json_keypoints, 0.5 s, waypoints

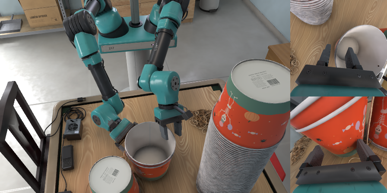R 872 -59 64, 70 69 -17, 66 -72 -23, 94. L 912 71 167, 53 5 -85, 29 -95 13, 43. Camera 1432 -46 937, -68 4 -73, 9 99 -4
{"right": {"points": [788.1, -142.6, 84.8, 834.8, -18.5, 77.7, 909.5, -100.4, 51.3]}, "left": {"points": [848.7, 65.2, 268.9, 921.3, 40.9, 171.2, 903.1, 100.7, 163.1]}}

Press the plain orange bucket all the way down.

{"right": {"points": [788.9, -141.5, 84.9, 835.6, -17.4, 77.8, 910.3, -99.3, 51.3]}, "left": {"points": [851.2, 57.5, 239.3, 923.8, 33.1, 141.7, 905.6, 92.8, 133.6]}}
